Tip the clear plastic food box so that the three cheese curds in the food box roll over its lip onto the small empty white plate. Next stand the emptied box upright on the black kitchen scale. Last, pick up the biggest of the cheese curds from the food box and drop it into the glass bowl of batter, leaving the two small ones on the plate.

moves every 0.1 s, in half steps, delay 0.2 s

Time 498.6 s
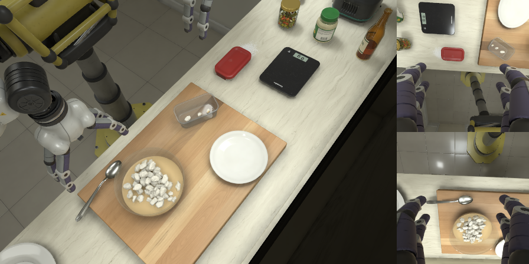C561 R399705348500600500561500579202t529383735i529616735m471616735r471384735e289638309 L502666456500600500439500420202t529617735i529383734m471383734r471617734e506609571

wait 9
Rt500501500i500499500m500499500r500501500 L500502497t500499500i500501500m500501500r500499500
Rt500512500i500488500m500488500r500512500 L493508479500498503500t500488500i500512500m500512500r500488500
L488514457501492506500i500512500m500512500r500488500
Rt500510499i500489499m500489499r500511499 L485526435503480515500t500490500i500511500m500511500r500489500
Rt500506499i500490499m500490499r500510499 L484536424503468525500t500494500i500511500m500511500r500489500
Rt500505500i500489500m500489500r500511500 L483546421503460532500t500495500i500511500m500511500r500489500e510530429
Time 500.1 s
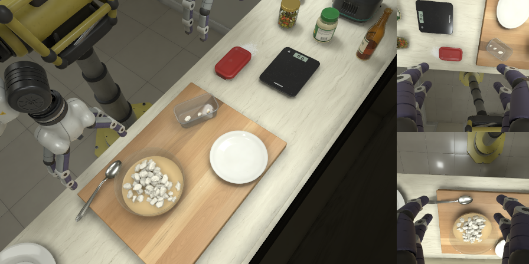C561 R399704348500600500561500579184t529395735i529605735m471605735r471395735e289638309 L500668450497600500443498418185t529605735i529395735m471395735r471605735e506610563

Rt500506500i500488500m500488500r500512500 L485548425503458532500t500494500i500511500m500511500r500489500e511536440
Rt500508500i500488500m500488500r500512500 L486550431503460532500t500493500i500511500m500511500r500489500e515544451
Rt500508500i500488500m500488500r500512500 L486554431501460534500t500492500i500511500m500511500r500489500e520550462
Rt500508500i500488500m500488500r500512500 L486560433500460533500t500492500i500511500m500511500r500489500
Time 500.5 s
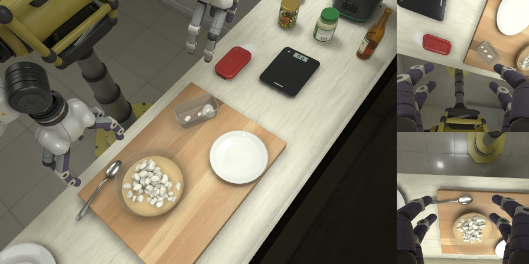C561 R399705348500600500561500579162t529403734i529591735m471591735r471409735e289638309 L496676434474597500470492405164t529598735i529408735m471408735r471592735e508617548

Rt500508500i500488500m500488500r500512500 L485564438500458533500t500492500i500511500m500511500r500489500
Rt500509500i500488500m500488500r500512500 L486566441501456534500t500491500i500505500m500505500r500496500
Rt500510500i500488500m500488500r500512500 L490566444500458533500t500491500i500505500m500505500r500495500
Rt500510500i500488500m500488500r500512500 L488572447500458533500t500491500i500504500m500504500r500496500
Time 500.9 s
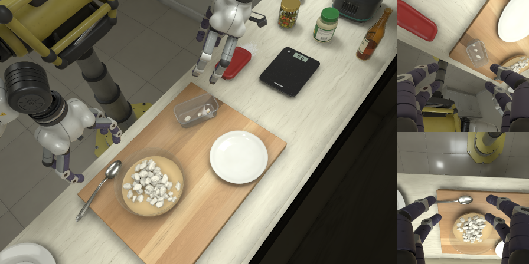C561 R399705348500600500561500579136t529414734i529576734m471576734r471424734e289638309 L491689420453588492501492400140t529587735i529422735m471422735r471578735e513629542

Rt500510500i500488500m500488500r500512500 L489572453500458533500t500502500i500501500m500501500r500499500e526564518
Rt500510500i500488500m500488500r500512500 L488576457499466527500t500496500i500511500m500511500r500489500
Rt500511500i500488500m500488500r500512500 L491574463499476517500i500501500m500501500r500499500
Rt500512500i500488497m500488497r500512497 L494564472498488509500t500494500
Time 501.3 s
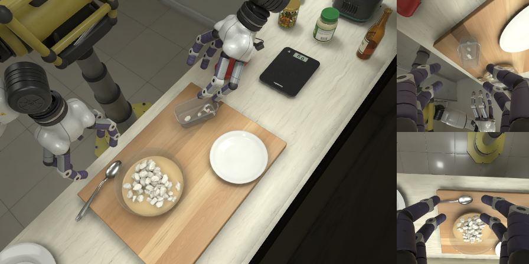C561 R399705348500600500561500579109t529427734i529561734m471561734r471439734e288638309 L488703408438576479531499405130t529581735i529425735m471425735r471575735e517642542

Rt500512500i500488490m500488490r500512490 L496548482t500497500
Rt500512500i500488483m500488483r500512483 L498526493
Rt500512499i500488480m500488480r500512480
Rt500512491i500490486m500490486r500510486
